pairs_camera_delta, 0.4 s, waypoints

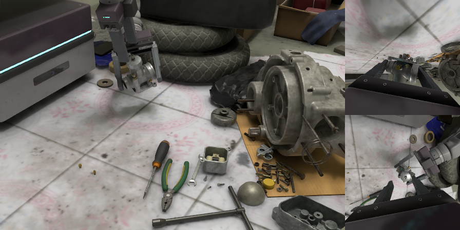R -110 -166 970, 14 65 74, 22 -75 62, 60. L -88 -91 1057, 18 89 -41, 98 -21 -3, 94. Camera 598, 3 -85 -53

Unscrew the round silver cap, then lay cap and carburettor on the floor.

R: position x=+6 y=+2 z=+20 rotation rx=+1.6 ry=+3.1 rz=+3.3 | L: position x=+0 y=-1 z=+0 rotation rx=+0.0 ry=+0.1 rz=-0.1 grip=-10
